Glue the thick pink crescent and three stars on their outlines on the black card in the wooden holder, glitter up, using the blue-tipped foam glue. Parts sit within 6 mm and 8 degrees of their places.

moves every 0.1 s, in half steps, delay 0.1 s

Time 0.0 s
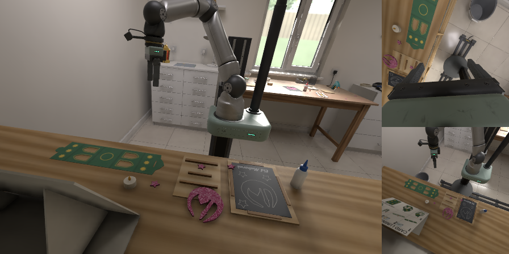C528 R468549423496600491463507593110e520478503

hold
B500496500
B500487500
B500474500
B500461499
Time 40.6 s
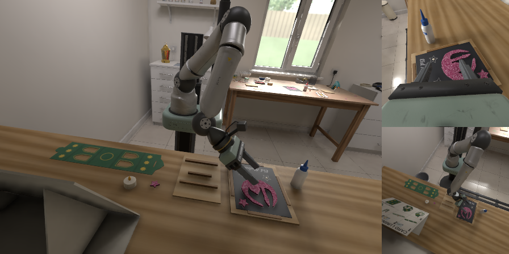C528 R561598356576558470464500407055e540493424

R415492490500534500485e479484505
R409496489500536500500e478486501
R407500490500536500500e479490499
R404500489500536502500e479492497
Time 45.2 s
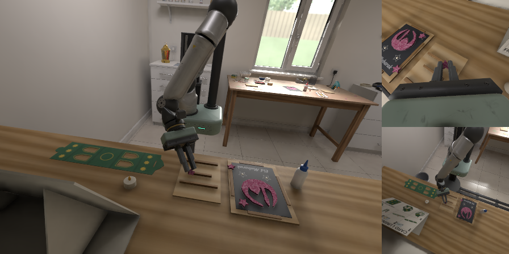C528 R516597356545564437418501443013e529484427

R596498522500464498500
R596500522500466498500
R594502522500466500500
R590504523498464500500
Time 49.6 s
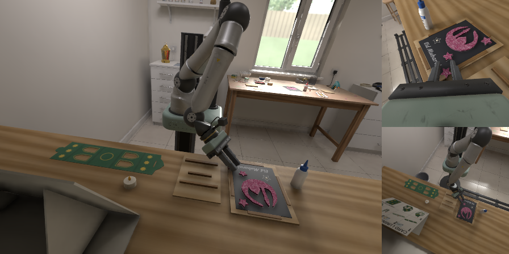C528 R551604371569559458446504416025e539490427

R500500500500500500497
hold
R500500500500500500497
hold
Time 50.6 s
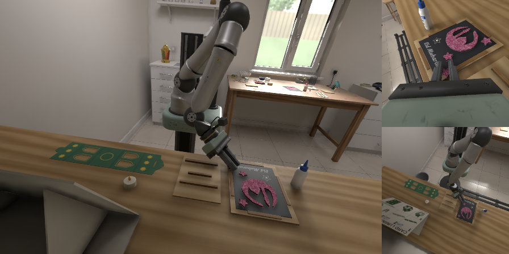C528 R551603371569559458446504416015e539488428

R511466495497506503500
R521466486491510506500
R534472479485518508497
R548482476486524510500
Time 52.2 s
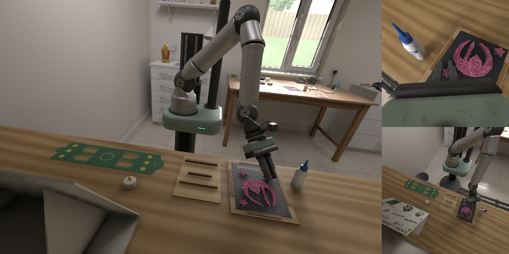C528 R578604359534569437412500452013e554488446

hold
R500502500500500500508
hold
hold
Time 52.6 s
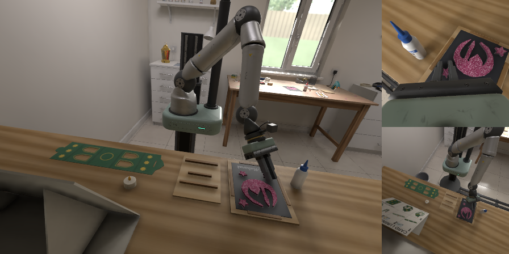C528 R578605359534569436412500452020e555489446

hold
R500494500
R500484500
R500466500
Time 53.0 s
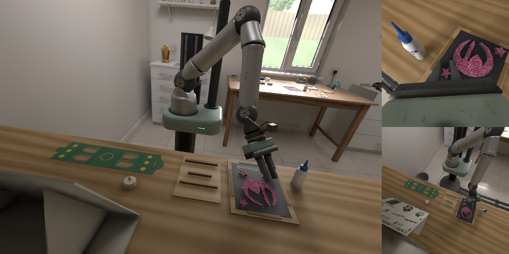C528 R578604359534569436412500452020e555488446

R500444500
R500426500500500500540
R500416500500500500540
R500422500500500500540
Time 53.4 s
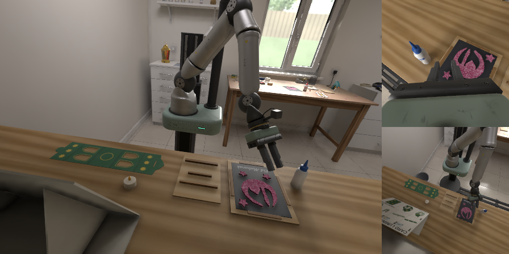C528 R578591359534569436412500452044e547481450

R500444500500500500521
R500470498
R500488498
hold
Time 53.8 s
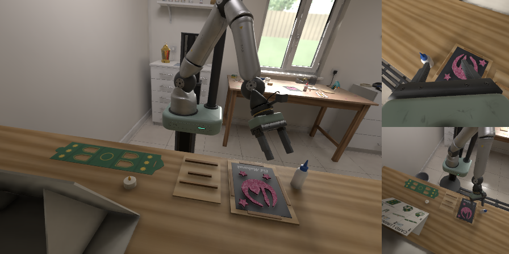C528 R578580359534569436412500452080e536474455

hold
hold
hold
hold
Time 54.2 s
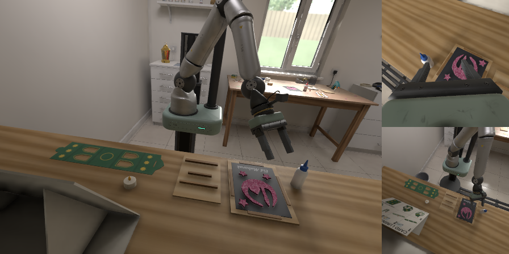C528 R578580359534569436412500452080e536474455

hold
hold
hold
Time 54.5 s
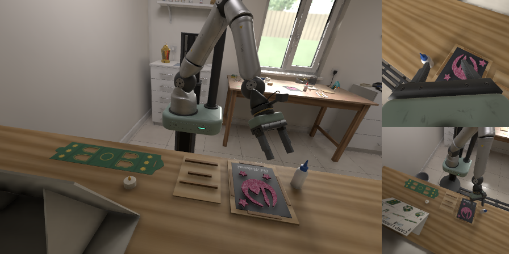C528 R578580359534569436412500452080e536474455

hold
hold
hold
hold
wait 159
done
